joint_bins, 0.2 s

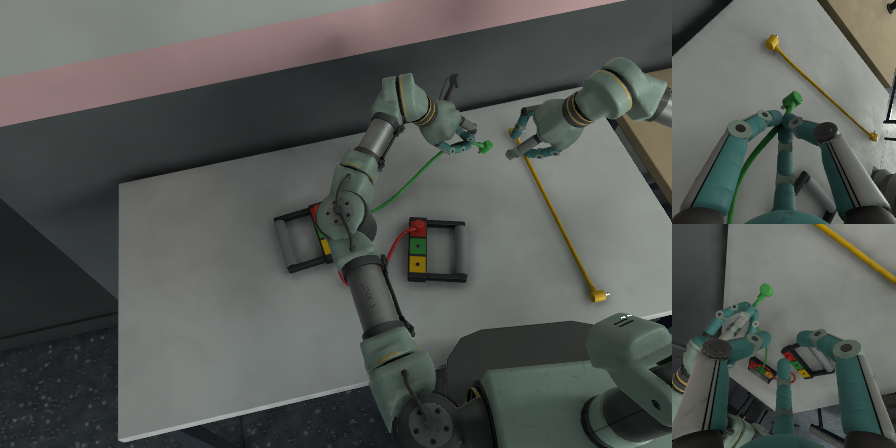R joints 104 31 -84 93 -109 91 30, 573 -65 197, 27 36 -89, -95 -7 -31, 35, tips 0 -25 147, 22 13 147, -22 13 146. L joints 88 18 -75 53 -93 87 -97, 663 13 119, 6 -67 -74, -26 -73 63, 2, tips 0 6 148, 11 -5 149, -8 -3 148. Torso joints 299. Base. Camera -56 301 1044, 50 2 -86, -8 -99 -7

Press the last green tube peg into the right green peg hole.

126 128 128 128 127 127 129 63 128 128 128 128 128 128 128 128 128 127 134 131 139 136 137 105 0 128 127 127 126 129 126 130 129 127 128 128 128 128
